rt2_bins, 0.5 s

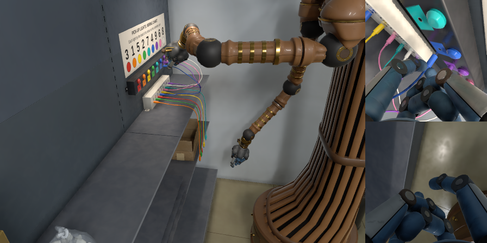R 443 -324 381, 30 -2 -95, -82 50 -27, 0, tips 0 28 136, 20 1 179, 0 -24 92, -20 0 178. L 848 -189 1166, 57 -33 -75, 82 20 53, 0, tips 0 -29 136, 10 -1 178, 0 26 90, -10 -1 178. Base. Camera 379 1309 1641, 23 -85 -48, -97 -23 -5

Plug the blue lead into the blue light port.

0 128 128 128 128 128 128 255 128 128 128 128 128 128 128 128 128 128 128 128 133 127 128 128 127 128 255 128 128 128 128 128 128 128 128 128 128 128 128 128 128 128
